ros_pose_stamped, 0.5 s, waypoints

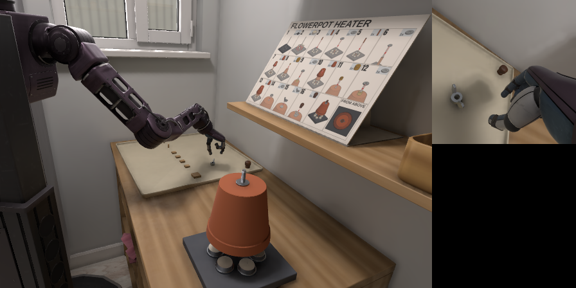R 377 -549 875, 2 -1 -100, 32 -95 1, 21, tips 13 16 105, 12 62 105, 5 37 63, -9 34 56, -18 33 50. Base. Camera -659 -603 1319, 93 5 -37, 7 -100 5
pose: {position: {x: 0.3765, y: -0.5493, z: 0.8754}, orientation: {x: 0.986, y: 0.164, z: 0.010, w: 0.006}}
gripper: {position: 0.0209}
thumb: {thumb_x: 0.0126, thumb_y: 0.0161, thumb_z: 0.1046}
index: {index_x: 0.0124, index_y: 0.0623, index_z: 0.1053}
middle: {middle_x: 0.0051, middle_y: 0.0368, middle_z: 0.0625}
ring: {ring_x: -0.0086, ring_y: 0.0338, ring_z: 0.0558}
little: {little_x: -0.0182, little_y: 0.0329, little_z: 0.0498}
base: {forward: 0.0000, left: 0.0000, turn_left: 0.000}

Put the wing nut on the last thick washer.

pose: {position: {x: 0.4034, y: -0.5429, z: 0.8621}, orientation: {x: 0.986, y: 0.169, z: 0.000, w: 0.004}}
gripper: {position: 0.0208}
thumb: {thumb_x: 0.0123, thumb_y: 0.0156, thumb_z: 0.1048}
index: {index_x: 0.0121, index_y: 0.0625, index_z: 0.1054}
middle: {middle_x: 0.0051, middle_y: 0.0368, middle_z: 0.0628}
ring: {ring_x: -0.0086, ring_y: 0.0331, ring_z: 0.0557}
little: {little_x: -0.0180, little_y: 0.0329, little_z: 0.0496}
